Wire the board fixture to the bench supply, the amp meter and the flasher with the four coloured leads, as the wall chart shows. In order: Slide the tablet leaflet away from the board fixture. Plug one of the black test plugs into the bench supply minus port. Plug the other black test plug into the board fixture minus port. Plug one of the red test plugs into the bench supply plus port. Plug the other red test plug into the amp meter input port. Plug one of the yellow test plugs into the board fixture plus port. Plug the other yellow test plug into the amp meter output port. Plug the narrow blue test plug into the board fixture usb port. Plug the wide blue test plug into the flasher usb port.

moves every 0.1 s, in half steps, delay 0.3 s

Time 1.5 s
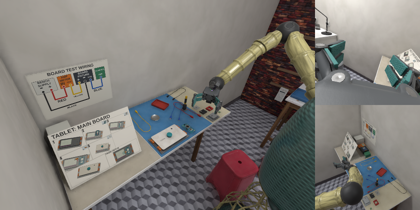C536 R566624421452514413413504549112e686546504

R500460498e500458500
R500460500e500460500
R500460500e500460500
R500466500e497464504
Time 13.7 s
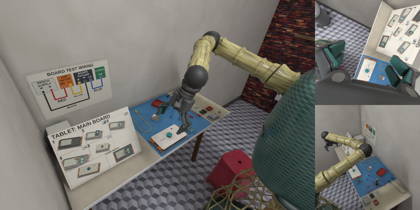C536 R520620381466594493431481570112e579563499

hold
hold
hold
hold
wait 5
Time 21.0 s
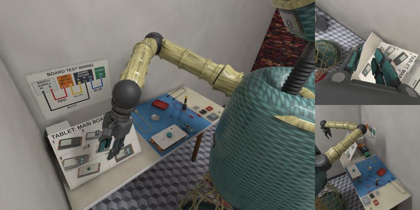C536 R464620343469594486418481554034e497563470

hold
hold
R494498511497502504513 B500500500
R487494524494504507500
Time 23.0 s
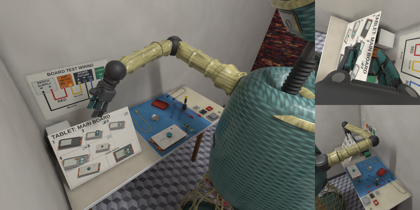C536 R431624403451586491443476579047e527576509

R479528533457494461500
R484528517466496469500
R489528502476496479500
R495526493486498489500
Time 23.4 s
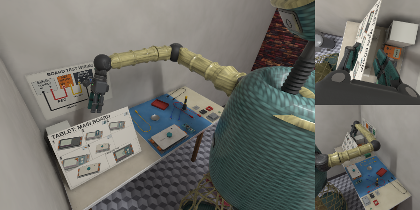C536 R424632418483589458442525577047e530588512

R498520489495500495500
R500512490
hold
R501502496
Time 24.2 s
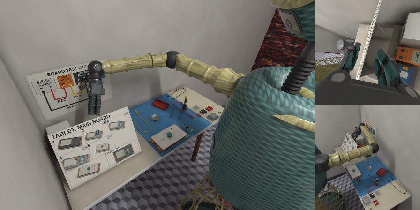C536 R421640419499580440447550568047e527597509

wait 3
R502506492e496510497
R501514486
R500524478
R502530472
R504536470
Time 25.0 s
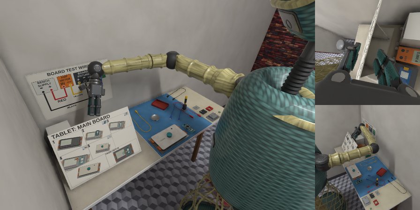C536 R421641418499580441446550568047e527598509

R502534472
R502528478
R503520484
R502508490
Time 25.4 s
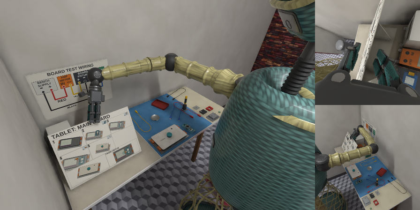C536 R421648412499580441447550568047e525601508

hold
hold
R500500500500500500460
R500500500500500500460
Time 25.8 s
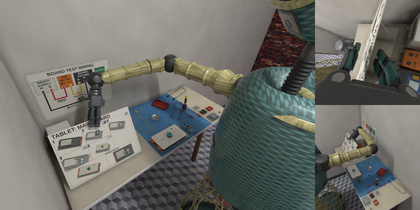C536 R421652409499580441447550568047e524603506

R500500500500500500460
R500498498500500500479
R500498498
hold
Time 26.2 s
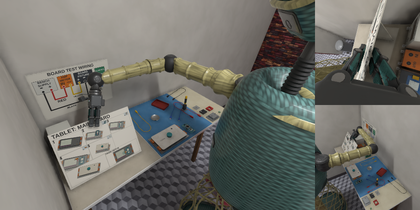C536 R421652409499580440446550568008e524603506

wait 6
R503498495
R508498489
R514500482
R519500475500498500500
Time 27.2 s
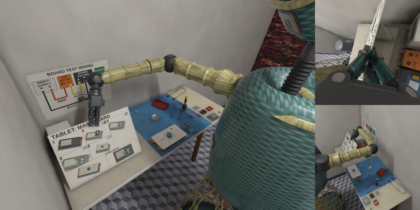C536 R421652409499580441447550568003e524603506

R527498469
R530498463
R532498462500498502500
R533500460
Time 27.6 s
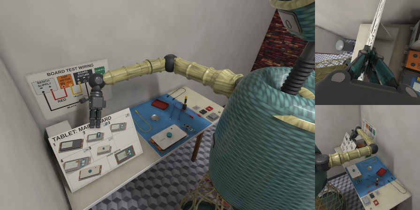C536 R425652405500580441446550568003e524602507

R531500459498498500500e498508498
R533500460e502512500
R532500462e500502500
R532498462e500500500
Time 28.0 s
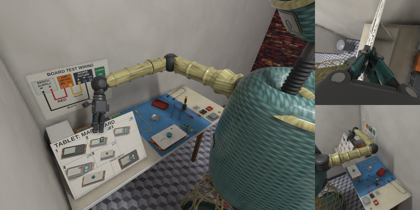C536 R432652396500581441445550567003e524601507

R531496459500498502500
R530498461
R532500462
R532498464498498500500
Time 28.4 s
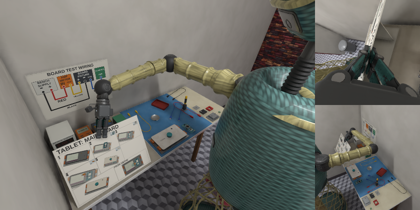C536 R439652388501580441445550567003e524602506

R527498469
R522498472
R516498481
R511498488
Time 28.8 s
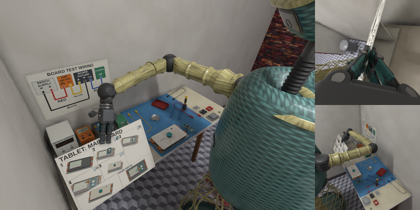C536 R446652380501580440444550566003e523602505

hold
R500498498
hold
hold
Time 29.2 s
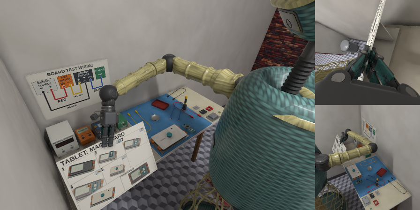C536 R448652376501580440444550566003e522601505

R500498500500500500534
hold
hold
hold
hold
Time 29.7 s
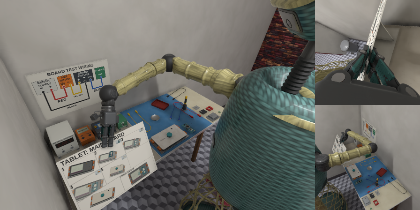C536 R448651376501580440444550566015e522601505

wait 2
R502496502
R500488508
R500474518
R500462529
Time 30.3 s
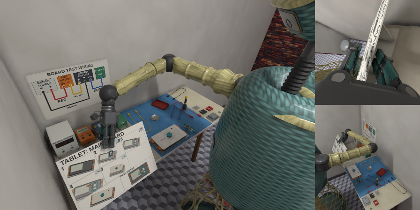C536 R448651376501580440444550566040e522601505

R505458544504506503500
R513462558511512504489
R523478576519522506500e558458544
R533494588527534509500e572456549
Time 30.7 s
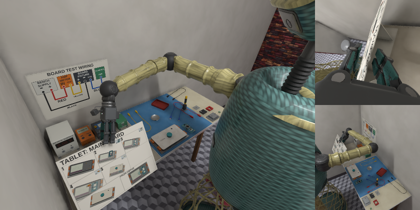C536 R448648379501580440444550566040e524599507

R543514599534544513500e578458548
R551526602538550516500e580468547
R552530604535552517500e578482540
R554532605531554518500e576496536
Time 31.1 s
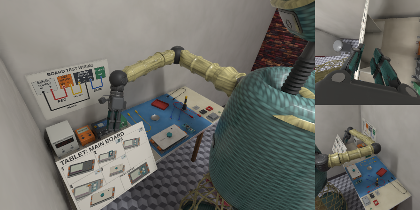C536 R453642396487587453454537581029e537590516

R554532605527552518500e573506531
R554532607522552515500e577512532
R554532605513550509500e582520529
R557534603507548506500
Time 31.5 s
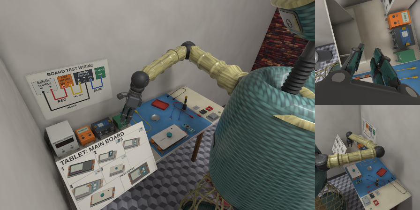C536 R465648420463592485487511599029e555586526

R557534603501546504500
R555532603495546503500
R555532603494544501500
R557534603492544500500
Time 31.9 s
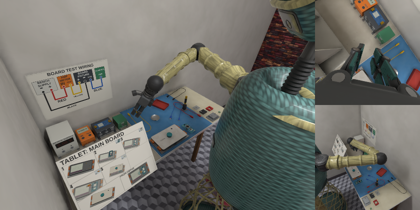C536 R477655443455589510524501597029e574590533

R557532603491544502500
R555530603493544505500
R555530603494544507500
R555530601494544507500
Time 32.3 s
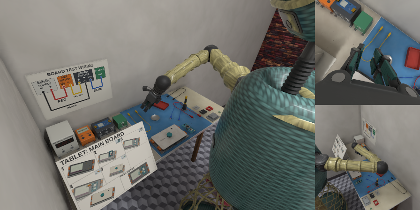C536 R489662466458589520555507583029e599593537

R557532601494544507500
R555532603496544509500
R555532603496544509500
R555530601494542509500e575498482
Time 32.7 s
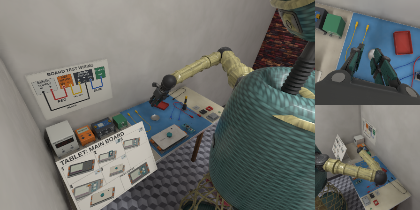C536 R501669489462588528579515560029e623595536

R555530601490542508500e569492481
R557530601487542505500
R555530601481542502500
R554530599474542499500
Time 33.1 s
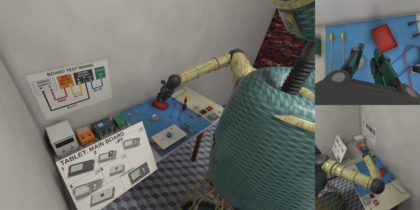C536 R514676513467587536593523530029e642595532

R556532599468544496500
R557532601463544492500
R555530601461542492500
R554530597461542490500e495496503
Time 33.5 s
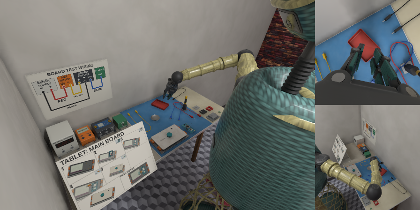C536 R526683535476592532596527495029e654595528

R550534588466540489500
R540536573471534490500
R529534551481524494500
R518528530491514496500
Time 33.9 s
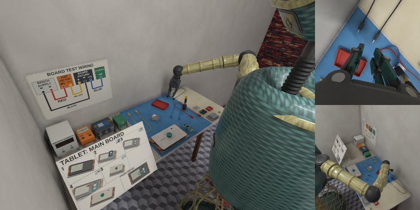C536 R539691558489599509589514457029e656595527

R509520508496506497500
R499510494
hold
R497494485
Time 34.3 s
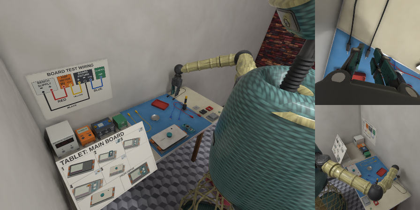C536 R546699571494600493580500440029e652596529

hold
hold
R497492485
hold
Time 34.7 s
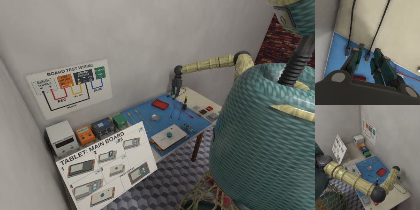C536 R547702573494600493579500439029e652596529

hold
hold
R498500489
R496502487
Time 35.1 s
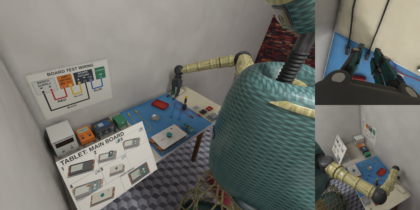C536 R546701572494600494579501439029e653595529

R496502487
hold
hold
hold
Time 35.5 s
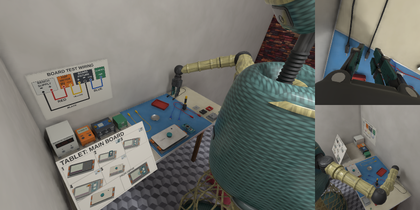C536 R546700571494600494579501439029e654595528

hold
hold
hold
hold
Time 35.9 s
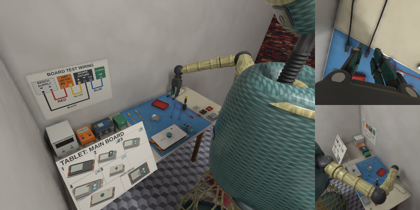C536 R546700570494600494579501439029e654595529

R500506498
R500506500
R500504500
hold
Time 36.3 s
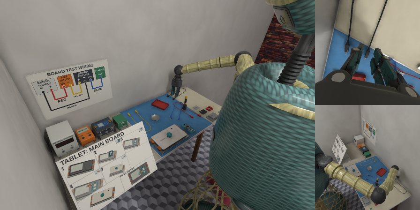C536 R546700570495600494579501439029e653595529

hold
hold
hold
hold
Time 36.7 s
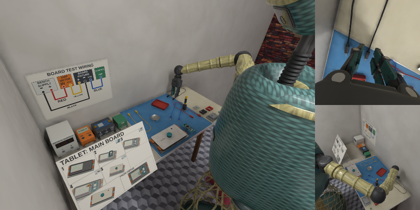C536 R546701571495600494579500439029e653596529

R499502496
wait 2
R499504496
R499508494
R500512492
R500512492
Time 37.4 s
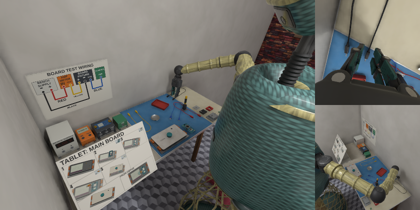C536 R546701571495600494579500439029e653596529

R501512494
R501512494
R499514494
R499514494
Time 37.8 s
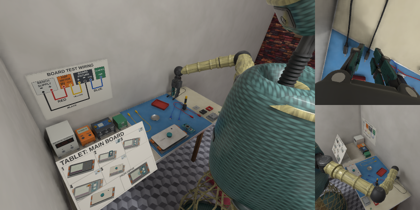C536 R546703570495600493579500439029e652596529

R499512496
R499510496
R499512496
R501512496
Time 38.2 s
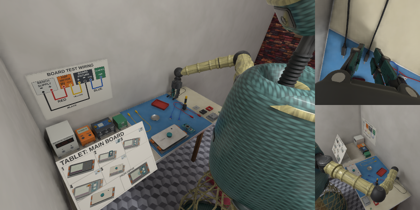C536 R546706570495600493579500439029e651596529

R501512494
R501512494
R500498498500500500500
R501498496
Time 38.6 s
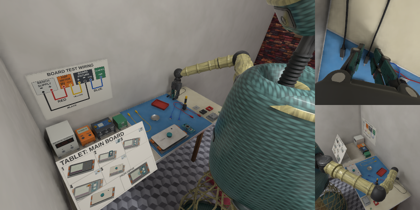C536 R546708570495600493579500439029e650596530

hold
hold
hold
hold
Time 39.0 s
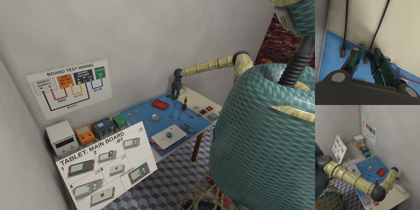C536 R546708570494600494579501439029e650596530

R499500496500500500471
hold
hold
R499502494498500500500
hold
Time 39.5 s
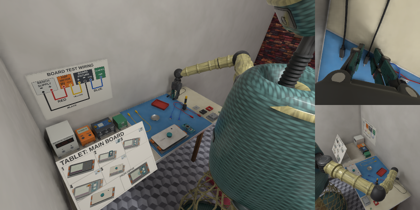C536 R546708570494600494579501439028e650596530

hold
hold
hold
hold
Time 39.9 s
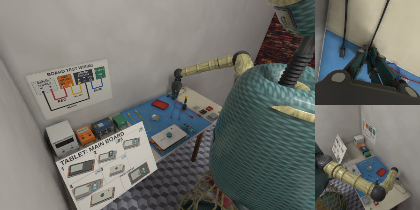C536 R546708570494600493579500439011e650596530

hold
R499500496
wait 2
R501492494
R501480494502498500500
R501460496506492501500
R499438494510486502500
R499412494516476503500
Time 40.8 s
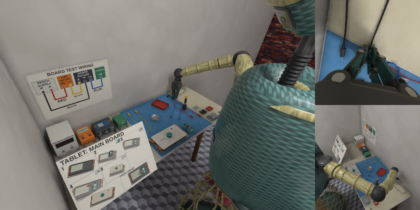C536 R546707570494600493579501439011e651596530

R501390494524464505500
R503372495530454504500e547498479
R503362495536448501500e545492479
R501356494539446498500
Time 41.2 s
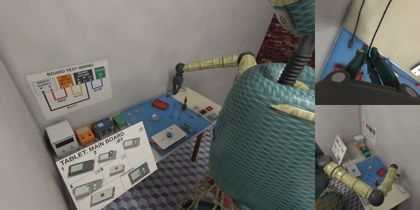C536 R547691570492600503587509452011e658596527

R499356494538444493500
R499356494537444489500
R499356496538446485500e516490491
R495358495536448483500e507488495
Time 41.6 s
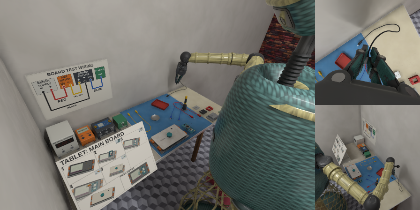C536 R548660570485595526598517492011e671595521

R493360493533448478500e502490500
R492358490528448475500e493490507
R488360487524450474500e483494513
R481362482522448474500
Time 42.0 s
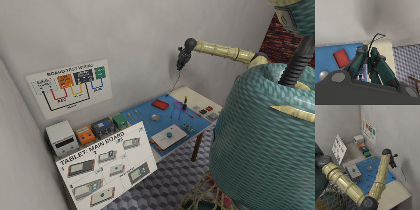C536 R548628569481587545594502535011e675594518

R475370474522446472500
R465386462522446474500
R455402448522446474500e453488521
R442428431519446475500e449486522
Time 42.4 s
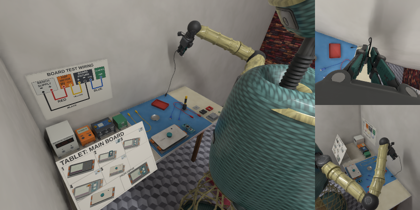C536 R546596564478582552571476567011e670592521

R433454417515446478500e445488521
R424476403510446480500
R419492394508448481500
R416502389508448481500
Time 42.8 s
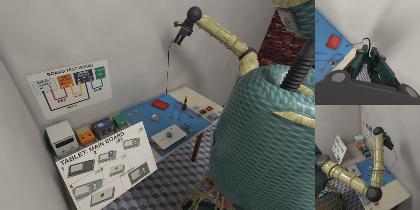C536 R537577553472579555538456582011e657590527

R414504389507446483500
R414504389507446485500
R417504387507448485500
R416502381509446486500
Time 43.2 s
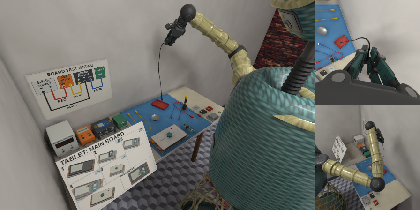C536 R517574525462580547491446584011e639588533

R413498376511446488500e384492509
R413498376512446490500e377496502
R413504376512446492500
R414510381512446492500
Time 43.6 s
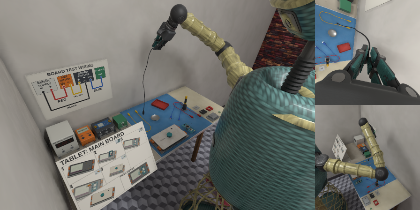C536 R499574501455581536453444568011e616585537

R417516387512446492500e387494483
R416526391510444492500e390500478
R412536388510444492500e393506474
R414542389514446493500e394512470
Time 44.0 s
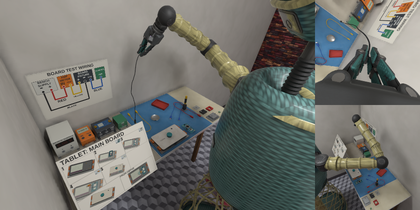C536 R480576474448582524427443537011e589583535

R414546391515446495500e397512465
R415550393517446497500e400512459
R415548397520448502500e403516456
R417550397522450504500e408516453
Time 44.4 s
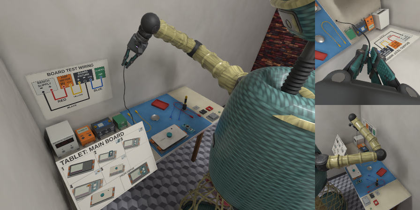C536 R460584450447584510415447498011e564584529

R420548402522452504500e411514447
R433538417520460504500e428510455
R448532434517468506500e443506460
R464522456513478505500
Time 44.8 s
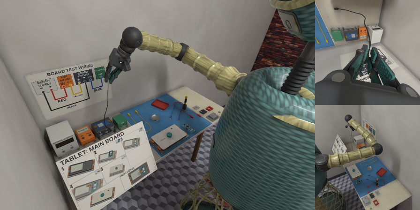C536 R442595427445584502424451458011e542587519

R478514475507488504500
R490506490504494503500
R498502498500498500500
hold
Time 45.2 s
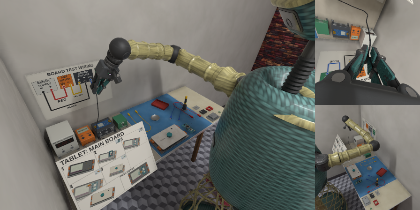C536 R431601414443582500436456437011e528588510

hold
hold
hold
R500498500
